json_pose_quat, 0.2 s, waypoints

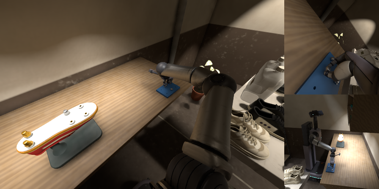R 490 -535 31, 0 0 -100, 14 -99 0, 5, tips 12 26 104, 13 51 106, 5 38 53, -8 35 48. Base. Head -36 44. Camera 117 -51 510, 58 -42 -70, -59 -81 0
{"arm": {"position": [0.490, -0.535, 0.031], "rotation": [0.002, 0.997, 0.072, -0.001], "gripper": 0.005, "thumb": [0.012, 0.026, 0.104], "index": [0.013, 0.051, 0.106], "middle": [0.005, 0.038, 0.053], "ring": [-0.008, 0.035, 0.048]}, "base": [0.000, 0.000, 0.000], "head": [-0.630, 0.774]}

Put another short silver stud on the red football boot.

{"arm": {"position": [0.491, -0.505, 0.059], "rotation": [0.001, 0.992, 0.125, -0.001], "gripper": 0.000, "thumb": [0.014, 0.039, 0.100], "index": [0.015, 0.039, 0.101], "ring": [-0.008, 0.036, 0.047]}, "head": [-0.628, 0.775]}
